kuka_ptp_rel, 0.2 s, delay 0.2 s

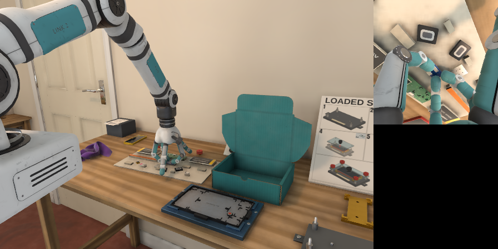R joints 6 60 79 0 41 -88, 677 -60 18, 0 0 -100, 14 99 0, 18, tips 0 -17 133, 113 -36 129, 10 14 133, -10 13 133, -110 -35 132. Torso joints 742. Base. Camera -210 -449 442, 91 32 -27, 32 -95 -4

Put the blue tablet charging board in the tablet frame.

PTP_REL {A1 -0.01, A2 -0.02, A3 0.06, A4 0.00, A5 -0.04, A6 0.01}
GRIP(15.1)
SET_thumb({thumb_x 0.0, thumb_y 2.1, thumb_z -0.1})
SET_middle({middle_x -1.2, middle_y -1.8, middle_z 0.1})
SET_ring({ring_x 0.9, ring_y -2.7, ring_z -0.3})
